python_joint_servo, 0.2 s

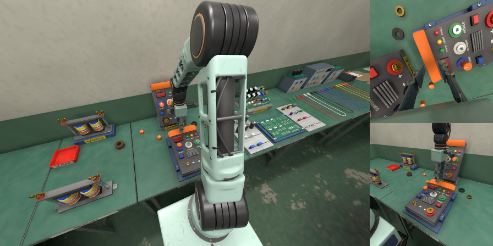R joints 17 26 12 110 -7 45 -85, 478 -60 120, -1 0 -100, -99 11 1, 44. Torso joints 324. Base. Camera -5 105 681, 64 -26 -72, -37 -93 0
arm.servo_j([0.303, 0.454, 0.207, 1.927, -0.128, 0.779, -1.483])
arm.gripper.move(0.044)
torso.move(0.324)
base.move(0.000, 0.000, 0.000)

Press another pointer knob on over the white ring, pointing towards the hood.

arm.servo_j([0.215, 0.447, 0.187, 1.889, -0.102, 0.829, -1.285])
arm.gripper.move(0.041)
